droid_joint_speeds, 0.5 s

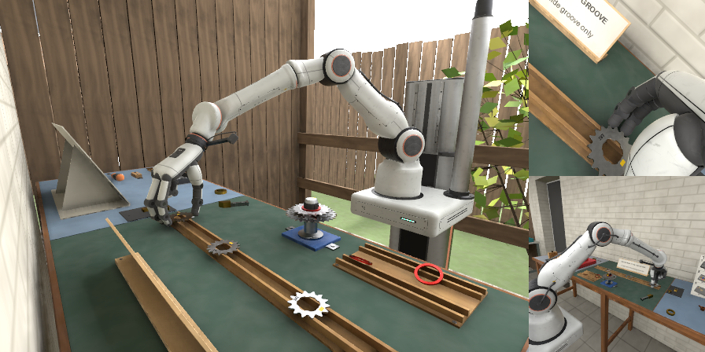R joints 26 40 76 26 44 -73, 772 -240 27, 2 1 -100, 98 18 2, 71, tips 21 20 176, 34 112 178, 9 113 178, -14 57 90, -30 56 81. Torso joints 459. Base. Camera 1059 499 302, -60 -77 -22, -78 62 -2

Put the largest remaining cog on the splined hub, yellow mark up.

[-0.12, -0.38, 0.30, -0.29, -0.19, 0.71, 0.59, 0.000, 0.002, 0.000, -0.002, -0.006, 0.001, 0.000, -0.004, 0.000, 0.000, 0.002, -0.014, -0.001, 0.004, -0.011, 0.000, 0.000, 0.000, 0.000]
